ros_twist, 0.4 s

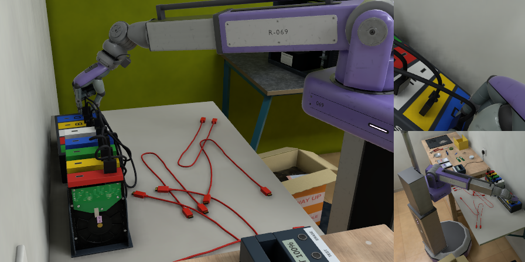R 478 -577 100, 4 4 -100, 97 -26 3, 0, tips 17 39 120, 15 71 123, 7 32 70, -8 29 64, -17 31 56. Base. Camera 912 567 604, -52 -74 -43, -82 57 2

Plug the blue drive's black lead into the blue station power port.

twist: {linear: {x: -0.003, y: 0.002, z: -0.009}, angular: {x: 0.00, y: 0.00, z: 0.00}}
gripper: {position: 0.000}
thumb: {thumb_x: 0.000, thumb_y: -0.002, thumb_z: 0.003}
index: {index_x: 0.001, index_y: -0.002, index_z: -0.002}
middle: {middle_x: 0.000, middle_y: 0.000, middle_z: 0.000}
ring: {ring_x: 0.000, ring_y: 0.000, ring_z: 0.000}
little: {little_x: 0.000, little_y: 0.000, little_z: 0.000}
cmd_vel: {linear: {x: 0.000, y: 0.000}, angular: {z: 0.000}}
